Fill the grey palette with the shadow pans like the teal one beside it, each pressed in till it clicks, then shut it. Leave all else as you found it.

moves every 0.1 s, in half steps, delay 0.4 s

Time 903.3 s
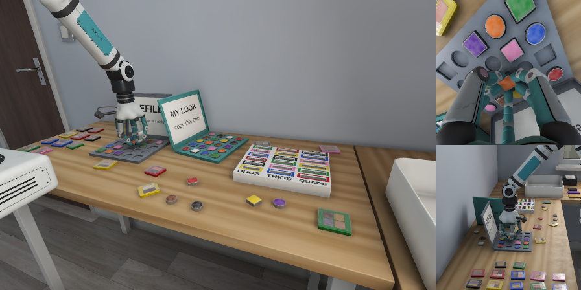C523 R415579453500600500538500593027t500477646i519494646m512517646r488517646l479494646e392445383

R502496498t500499500i501500500l499500500
R502494498i501499500m501501500r499501500l499499500
R502488498t500496500i503499500m502503500r498503500l496499500
R501484496t500497500
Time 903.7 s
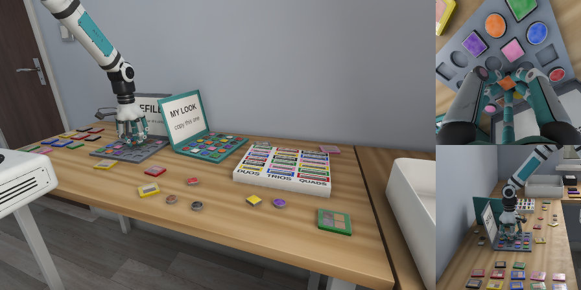C523 R415580453500600500538500593030t500476647i521493647m513519647r487519646l478493646e392446384

R510476476i504499500m502503500r498502500
R521470453l499499500
R543472426r499501500
R562480410
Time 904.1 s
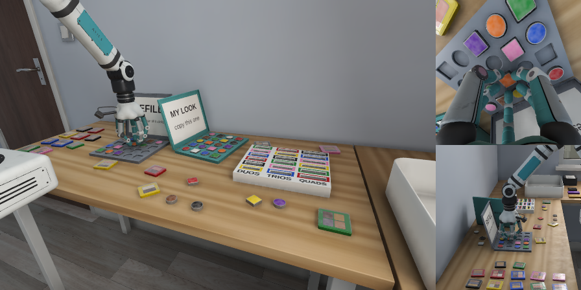C523 R416578453500600500538500593036t500473647i523492647m515521647r486521646l475492646e391445383

R575490404500498500500i501500500
R581496405
R586498406
R588498409500498498500
